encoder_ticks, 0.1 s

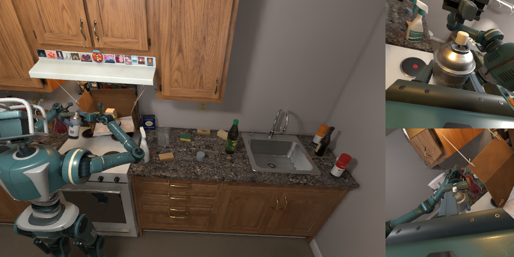R joints 62 46 -44 113 -79 35 2, 494 -43 1314, 37 92 -6, 87 -37 -33, 0. L joints 70 14 -41 55 -57 104 -50, 498 22 1220, -53 -80 -29, -83 42 37, 66. Torso joints 500. Base. Camera -702 -744 2058, 83 -3 -56, 1 -100 6
2753,2574,1548,3334,1146,2447,2072,0,2847,2208,1586,2677,1405,3236,1484,66,500,0,0,2048

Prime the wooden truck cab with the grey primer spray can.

2697,2586,1554,3340,1157,2415,2040,0,2847,2209,1586,2679,1406,3236,1486,56,500,0,0,2048
